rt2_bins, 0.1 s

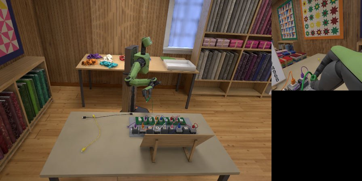R 419 -708 1044, 37 -65 -67, -61 -71 36, 2, tips 15 35 124, 16 59 125, 6 45 62, -10 43 56. Base. Camera 837 -1905 1801, -36 80 -47, 90 44 6

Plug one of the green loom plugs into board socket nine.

0 123 114 119 138 114 112 255 128 128 128 128 128 128 128 128 128 128 128 128 128 128 128
